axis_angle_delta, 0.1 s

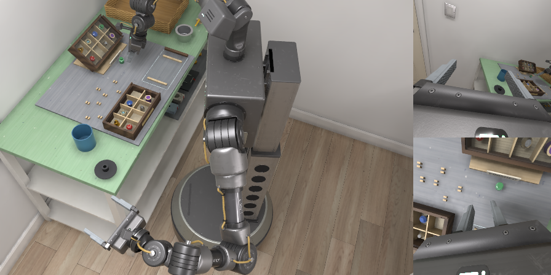R 480 -369 105, 38 5 -92, 9 -100 -1, 36. L 419 472 285, 85 -52 -7, -52 -85 7, 110. Base. Camera 145 936 1401, -2 -56 -83, -100 -3 4

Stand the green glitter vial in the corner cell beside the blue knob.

right position: 1.5 -2.6 -0.3; rotation: -0.02 0.05 -1.00 9.0
left position: 0.0 0.0 0.0
base: 0.0 0.0 0.0
